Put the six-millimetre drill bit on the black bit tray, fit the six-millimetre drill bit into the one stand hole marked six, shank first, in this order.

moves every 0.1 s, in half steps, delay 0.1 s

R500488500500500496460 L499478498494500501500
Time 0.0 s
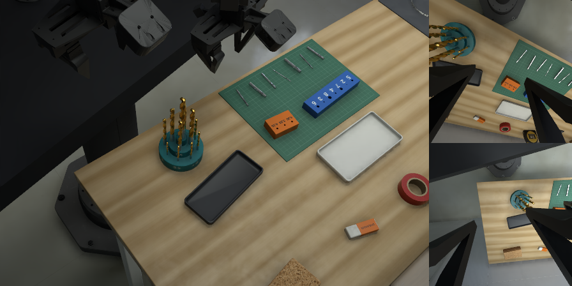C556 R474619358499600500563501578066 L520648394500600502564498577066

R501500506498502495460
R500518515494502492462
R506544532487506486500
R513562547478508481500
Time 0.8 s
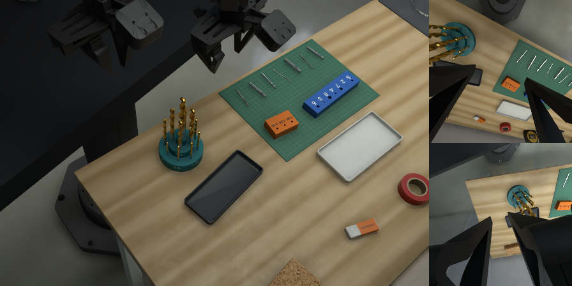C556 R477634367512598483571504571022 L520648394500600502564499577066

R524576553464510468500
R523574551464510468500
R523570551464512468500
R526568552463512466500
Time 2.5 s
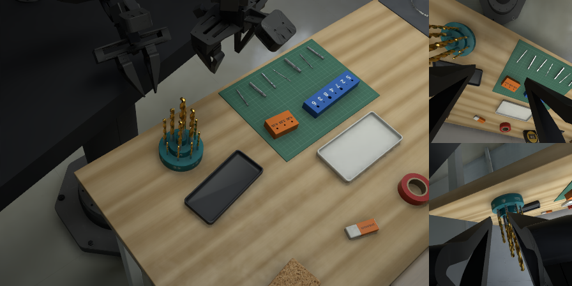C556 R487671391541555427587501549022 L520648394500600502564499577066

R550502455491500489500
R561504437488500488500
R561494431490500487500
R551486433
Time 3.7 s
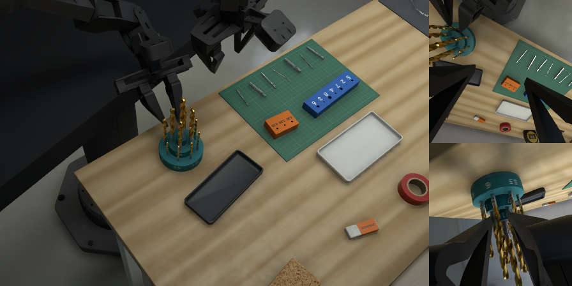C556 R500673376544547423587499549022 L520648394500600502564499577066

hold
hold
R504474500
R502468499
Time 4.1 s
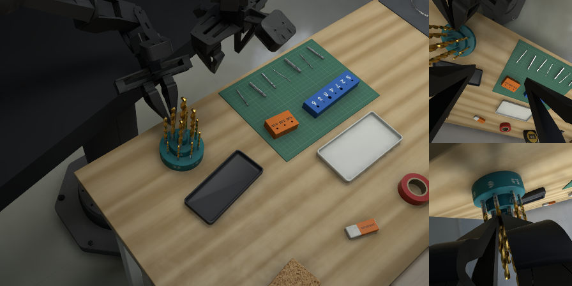C556 R500673376544547423587499549005 L520648394500600502564499577066

R500460500
R501448502504500494500
R503436503
R504428505
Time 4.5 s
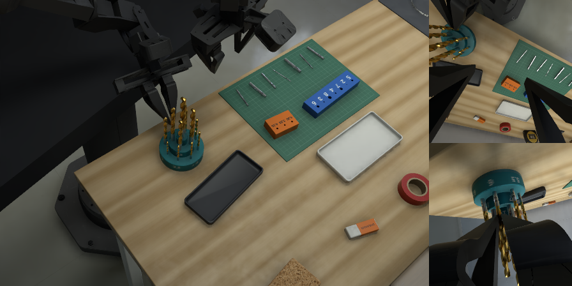C556 R499672376544547423587500549005 L520648394500600502564499577066

R504430505
R504438505
hold
hold
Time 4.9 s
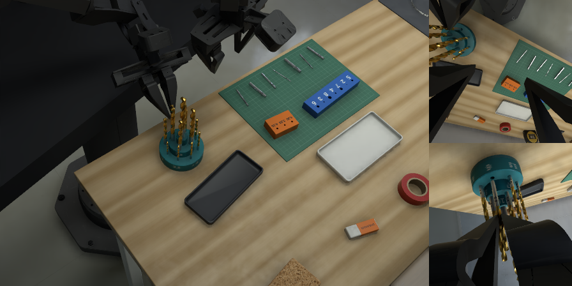C556 R499667375543547423587501549005 L520648394500600502564499577066

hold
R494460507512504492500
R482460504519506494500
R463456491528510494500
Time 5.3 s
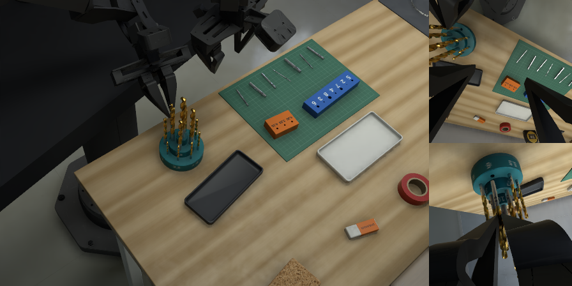C556 R498666376543548423587500548005 L520648394500600502564499577066

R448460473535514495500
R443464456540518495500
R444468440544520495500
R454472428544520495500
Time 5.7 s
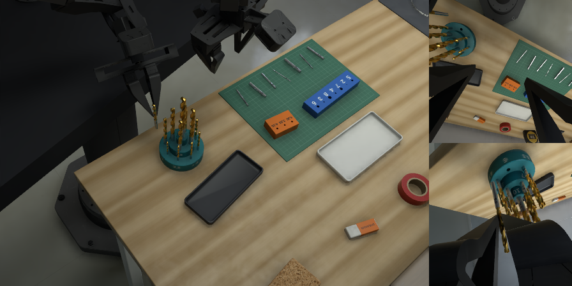C556 R490664372537560429591492541005 L520648394500600502564499577066

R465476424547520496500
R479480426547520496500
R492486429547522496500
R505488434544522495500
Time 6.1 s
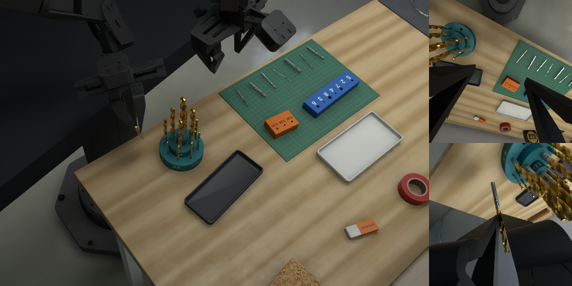C556 R484663360529576442595485528005 L520648394500600502564499577066

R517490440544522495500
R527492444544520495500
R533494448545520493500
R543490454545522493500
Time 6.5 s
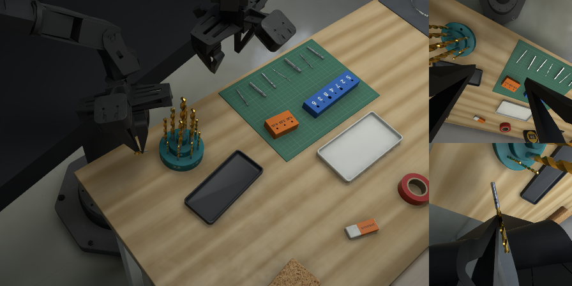C556 R486666350521588457598483513005 L520648394500600502564499577066

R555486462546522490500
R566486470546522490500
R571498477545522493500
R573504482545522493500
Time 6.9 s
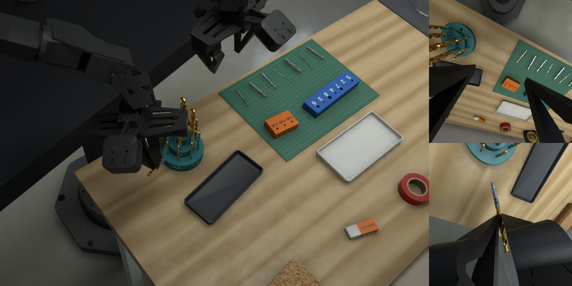C556 R493666343518596477598481497005 L520648394500600502564499577066

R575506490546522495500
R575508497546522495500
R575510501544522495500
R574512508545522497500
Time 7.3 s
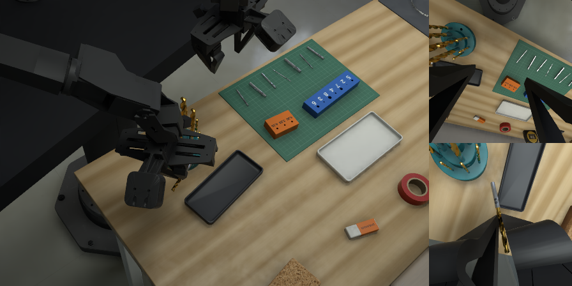C556 R503670342516599499597484481005 L520648394500600502564499577066

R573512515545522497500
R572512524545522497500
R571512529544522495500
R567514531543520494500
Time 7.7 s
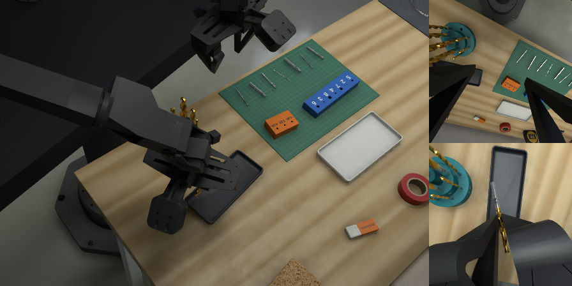C556 R513674344517597520593491466005 L520648394500600502564499577066

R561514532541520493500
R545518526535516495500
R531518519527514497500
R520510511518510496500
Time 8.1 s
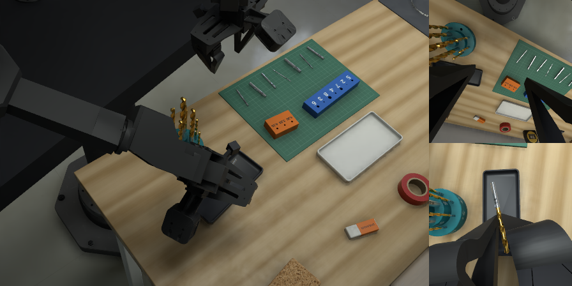C556 R520680349519590538590500455005 L520648394500600502564499577066

hold
hold
hold
R509506500
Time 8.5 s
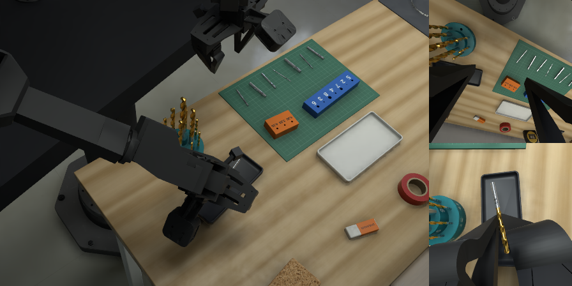C556 R521682351520588542588502453005 L520648394500600502564499577066

R511522504
R510538507501500497500
R508544507
R506536508
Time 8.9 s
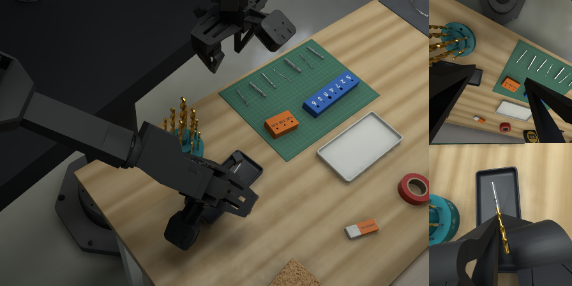C556 R522686351521588542588502452005 L520648394500600502564499577066

R507524506
hold
hold
hold
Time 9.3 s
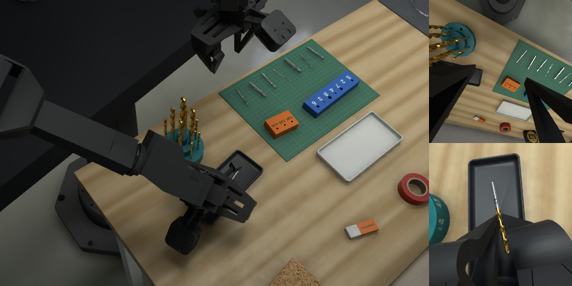C556 R522691351521588543588502453005 L520648394500600502564499577066

R506492504501500497511
hold
hold
hold
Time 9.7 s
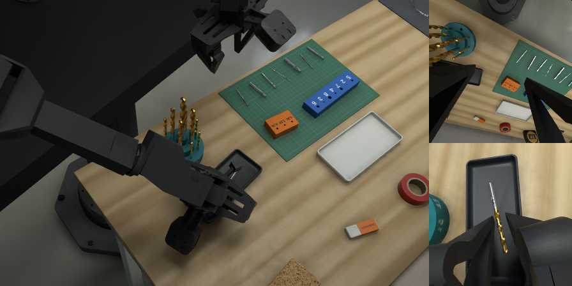C556 R522691351521588543588502452015 L520648394500600502564499577066

R505488502
R509460500501502493500
R513430499502502490500
R515412500506504489500
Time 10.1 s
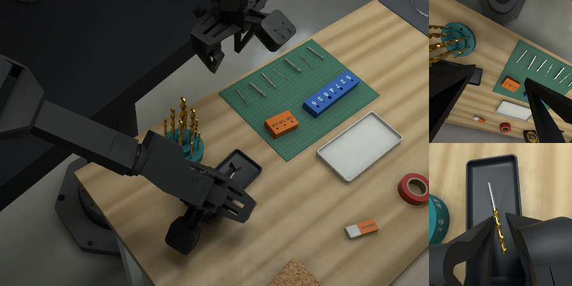C556 R522691351521588543588502452015 L520648394500600502564499577066

R515400500
R514414498
R514434496
hold
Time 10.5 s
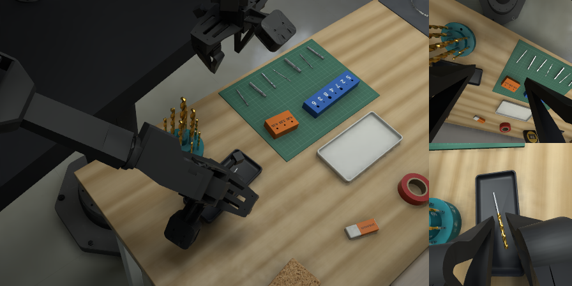C556 R522684352522587545587503451016 L520648394500600502564499577066

hold
R509482496500500491500
R503510497499500494500
R503526497500500496500
R502536499
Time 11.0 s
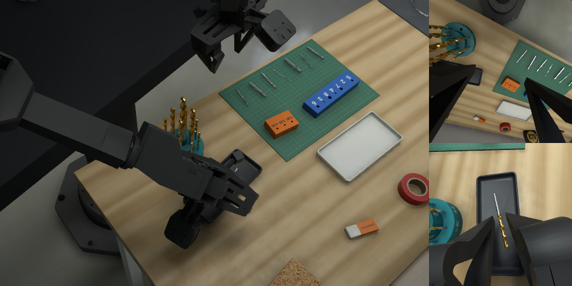C556 R522684352523586545588502452016 L520648394500600502564499577066

R502532499
R503518501
R504506500
R504500500
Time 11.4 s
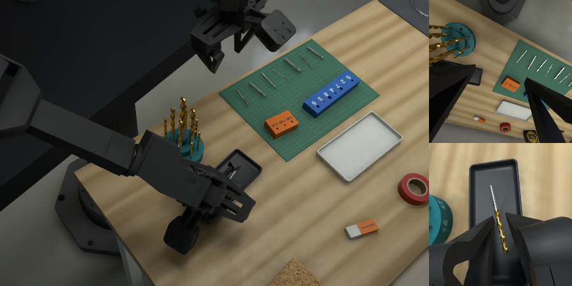C556 R522691352522587545588502452016 L520648394500600502564499577066

hold
hold
R504494500501500497484
hold
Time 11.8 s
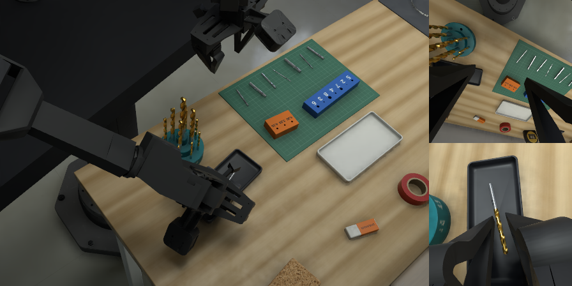C556 R522691352522586545588502452016 L520648394500600502564499577066

hold
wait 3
R507460497495498494500
R508428494489498490500
R498406486478494490500
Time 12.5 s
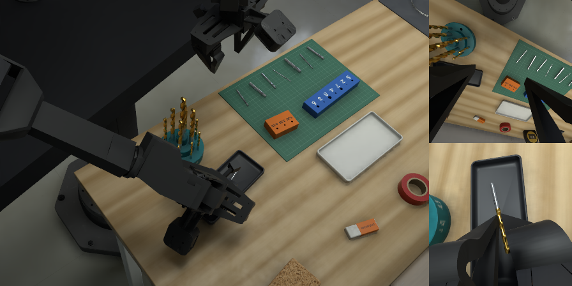C556 R522691352523586545588502452004 L520648394500600502564499577066

R486390478466490489500
R469392475458486490500
R457402473454486490500
R448410473452484491500
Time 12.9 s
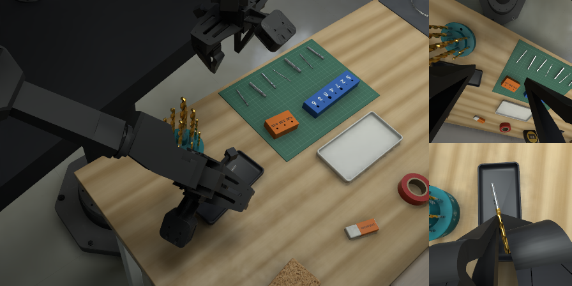C556 R519682348522592533589494455004 L520648394500600502564499577066

R445416475452484491500
R443422480450484492500
R443428486451484494500
R443432495451484494500
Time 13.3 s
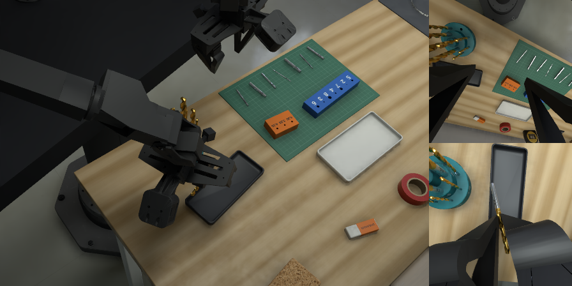C556 R509674344521597510593484466004 L520648394500600502564499577066

R441436500451484494500
R442442507451484494500
R444448512452482496500
R449452519452482496500
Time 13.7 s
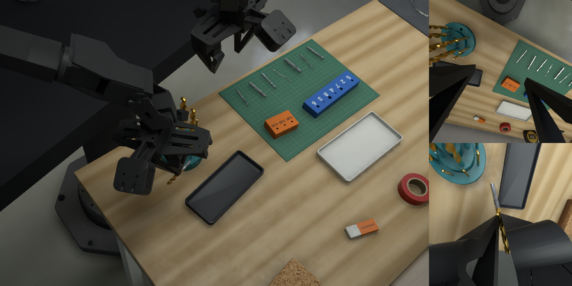C556 R499668343521597486595476478004 L520648394500600502564499577066

R452454526452482496500
R457454531451482494500
R459456536451482494500
R466460542452482496500
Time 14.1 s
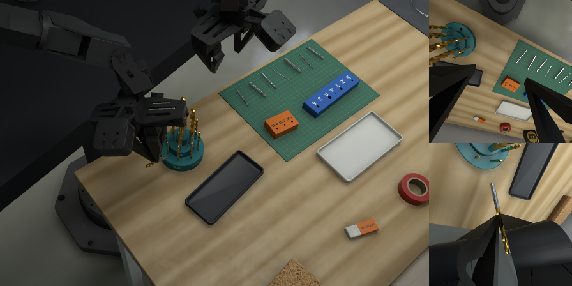C556 R491664347523590463596473493004 L520648394500600502564499577066

R472464546454482495500
R479470551454484495500
R483480554452484496500
R488490560451484498500
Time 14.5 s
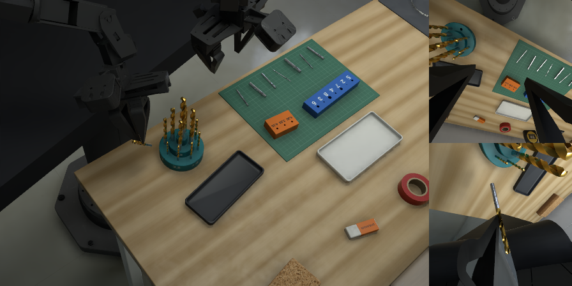C556 R486660354529578444595471509004 L520648394500600502564499577066

R497492565450484496500
R508492571452484496500
R515494572452484496500
R522498573452484496500
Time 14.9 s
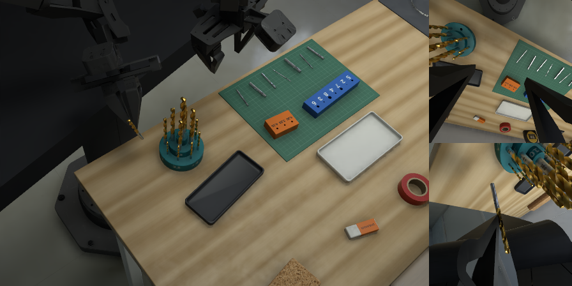C556 R483661363534560428594476524004 L520648394500600502564499577066

R528498575452484496500
R534500575452484496500
R540500574454486495500
R545504565455486494500
